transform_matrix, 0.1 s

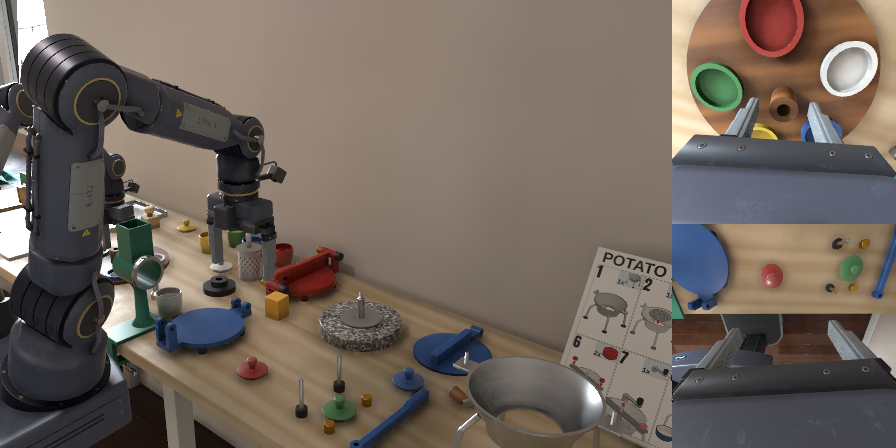R 340 -288 252, 0 0 -100, 0 -100 0, 110. L 550 392 51, -1 0 -100, 13 -99 0, 62. Base. Camera -374 -1008 687, 76 55 -34, 59 -81 1
right matrix: 1.000 0.000 -0.002 0.340 0.000 -1.000 0.000 -0.288 -0.002 0.000 -1.000 0.252; gripper: 0.110
left matrix: 0.992 0.127 -0.006 0.550 0.127 -0.992 -0.003 0.392 -0.006 0.002 -1.000 0.051; gripper: 0.062
base: 0.000 0.000 0.000

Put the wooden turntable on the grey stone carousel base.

right matrix: 1.000 0.000 -0.001 0.339 0.000 -1.000 0.000 -0.288 -0.001 0.000 -1.000 0.252
left matrix: 0.992 0.127 0.001 0.550 0.128 -0.992 -0.004 0.392 0.001 0.004 -1.000 0.031; gripper: 0.024
